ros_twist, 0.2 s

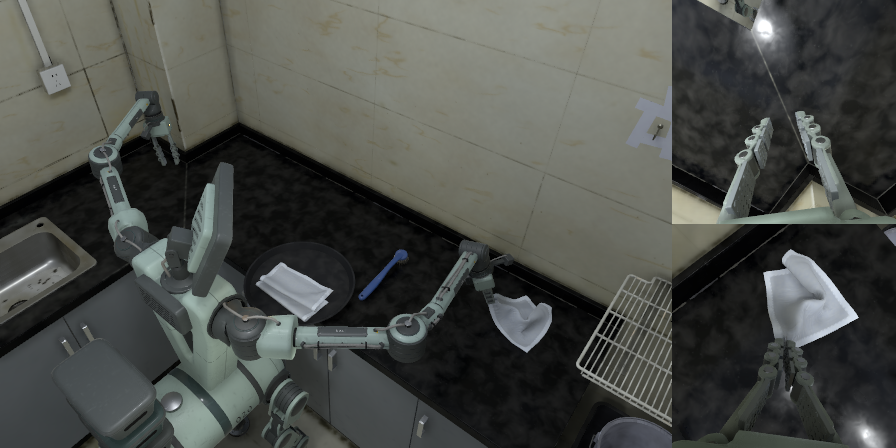R 709 -519 817, 33 -20 -92, -74 -66 -12, 3. L 487 689 884, 0 -14 -99, -64 76 -11, 37. Camera -327 -827 2027, 56 48 -68, 65 -76 -1

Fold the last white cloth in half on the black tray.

right_twist: {linear: {x: -0.030, y: 0.066, z: 0.276}, angular: {x: 0.05, y: -0.61, z: -0.38}}
right_gripper: {position: 0.004}
left_twist: {linear: {x: 0.000, y: 0.000, z: 0.000}, angular: {x: 0.00, y: 0.00, z: 0.00}}
left_gripper: {position: 0.037}
